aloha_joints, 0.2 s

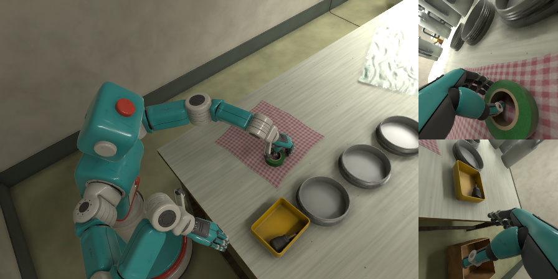R joints 121 59 -65 114 -98 100 -128, 385 -175 128, 0 0 -100, 100 0 0, 63, tips 10 -8 81, 14 70 82, 3 70 83, -8 70 80, -19 69 68. L joints 110 24 -86 53 64 -70 46, 559 155 11, 0 0 -100, -97 -25 0, 26, tips 10 -13 82, 14 -49 83, 3 -49 83, -8 -49 81, -18 -51 72. Torso joints 83. Camera 482 -403 809, -16 59 -79, 98 16 -9
[1.914, 0.425, -1.499, 0.922, 1.110, -1.225, 0.800, 0.42, 0.010, -0.013, 0.082, 0.014, -0.049, 0.083, 0.003, -0.049, 0.083, -0.008, -0.049, 0.081, -0.018, -0.051, 0.072, 2.114, 1.025, -1.143, 1.982, -1.710, 1.739, -2.237, 1.00, 0.010, -0.008, 0.081, 0.014, 0.070, 0.082, 0.003, 0.070, 0.083, -0.008, 0.070, 0.080, -0.019, 0.069, 0.068, 0.083]

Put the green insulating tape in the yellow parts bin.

[1.914, 0.425, -1.499, 0.922, 1.110, -1.225, 0.800, 0.27, 0.010, -0.018, 0.082, 0.014, -0.044, 0.083, 0.003, -0.044, 0.083, -0.008, -0.044, 0.080, -0.018, -0.047, 0.072, 2.114, 1.025, -1.143, 1.982, -1.710, 1.739, -2.237, 1.00, 0.010, -0.008, 0.081, 0.014, 0.069, 0.082, 0.003, 0.070, 0.083, -0.008, 0.070, 0.080, -0.019, 0.069, 0.068, 0.083]
